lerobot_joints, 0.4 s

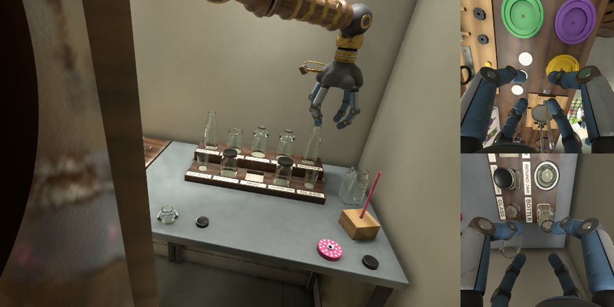R joints -22 71 95 85 -71 -84 -13, 699 -473 233, 1 0 -100, 61 -79 0, 71, tips 0 -46 179, 45 0 179, 0 45 179, -45 0 178. L joints 73 59 -104 108 56 -88 85, 574 355 167, 0 0 -100, -71 -71 0, 59, tips 0 39 179, 40 0 179, 0 -39 179, -39 0 179. Torso joints 510. Base. Camera -99 -190 493, 88 3 -47, 7 -99 7
{"right_j1.pos": -22.1, "right_j2.pos": 70.8, "right_j3.pos": 95.3, "right_j4.pos": 85.5, "right_j5.pos": -70.6, "right_j6.pos": -83.5, "right_j7.pos": -13.2, "right_grip.pos": 37, "right_thumb_x.pos": 0.0, "right_thumb_y.pos": -45.7, "right_thumb_z.pos": 178.9, "right_index_x.pos": 45.3, "right_index_y.pos": -0.2, "right_index_z.pos": 178.8, "right_middle_x.pos": -0.5, "right_middle_y.pos": 45.4, "right_middle_z.pos": 178.7, "right_ring_x.pos": -45.3, "right_ring_y.pos": 0.4, "right_ring_z.pos": 178.5, "left_j1.pos": 72.7, "left_j2.pos": 59.1, "left_j3.pos": -103.8, "left_j4.pos": 108.1, "left_j5.pos": 56.3, "left_j6.pos": -87.9, "left_j7.pos": 84.8, "left_grip.pos": 30, "left_thumb_x.pos": 0.0, "left_thumb_y.pos": 39.2, "left_thumb_z.pos": 178.5, "left_index_x.pos": 39.6, "left_index_y.pos": 0.0, "left_index_z.pos": 178.9, "left_middle_x.pos": 0.0, "left_middle_y.pos": -39.3, "left_middle_z.pos": 178.9, "left_ring_x.pos": -39.3, "left_ring_y.pos": 0.0, "left_ring_z.pos": 178.9, "t1.pos": 510.5, "forward.pos": 0.0, "left.pos": 0.0, "turn_left.pos": 0.0}

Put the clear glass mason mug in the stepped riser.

{"right_j1.pos": -18.7, "right_j2.pos": 67.4, "right_j3.pos": 97.7, "right_j4.pos": 89.8, "right_j5.pos": -67.2, "right_j6.pos": -83.1, "right_j7.pos": -22.3, "right_grip.pos": 37, "right_thumb_x.pos": 0.0, "right_thumb_y.pos": -45.9, "right_thumb_z.pos": 179.1, "right_index_x.pos": 46.1, "right_index_y.pos": -0.2, "right_index_z.pos": 178.9, "right_middle_x.pos": -0.5, "right_middle_y.pos": 45.9, "right_middle_z.pos": 179.1, "right_ring_x.pos": -46.3, "right_ring_y.pos": 0.4, "right_ring_z.pos": 178.7, "left_j1.pos": 72.7, "left_j2.pos": 59.1, "left_j3.pos": -103.9, "left_j4.pos": 108.0, "left_j5.pos": 56.3, "left_j6.pos": -87.9, "left_j7.pos": 84.7, "left_grip.pos": 30, "left_thumb_x.pos": 0.0, "left_thumb_y.pos": 39.4, "left_thumb_z.pos": 178.6, "left_index_x.pos": 39.9, "left_index_y.pos": 0.0, "left_index_z.pos": 179.0, "left_middle_x.pos": 0.0, "left_middle_y.pos": -39.7, "left_middle_z.pos": 179.0, "left_ring_x.pos": -39.7, "left_ring_y.pos": 0.0, "left_ring_z.pos": 179.0, "t1.pos": 511.1, "forward.pos": 0.1, "left.pos": 0.0, "turn_left.pos": 0.0}
